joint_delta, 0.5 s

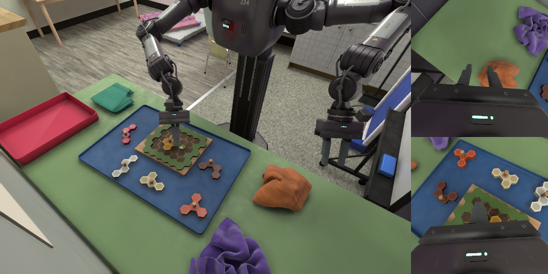R joints 61 23 -76 86 -44 -30 -97, 581 71 87, 46 45 -76, 70 -71 0, 0. L joints 55 112 -66 121 -52 -20 -45, 406 548 192, 47 33 -82, 58 -82 0, 36. Torso joints 698. Base. Camera 950 504 710, -54 -43 -73, -63 78 1

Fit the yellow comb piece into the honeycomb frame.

R461599510640510415580536 B500500500
